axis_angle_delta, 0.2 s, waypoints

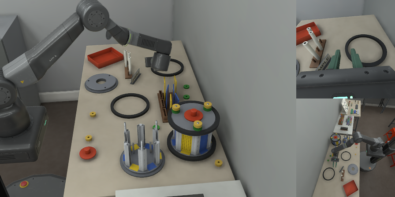R 666 418 105, -5 89 -46, 100 5 0, 26. Base. Camera 545 -994 903, 5 81 -59, 100 -7 -2

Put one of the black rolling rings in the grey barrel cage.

position: -0.2 2.4 -1.6; rotation: -0.30 0.78 0.55 0.1
base: 0.0 0.0 0.0
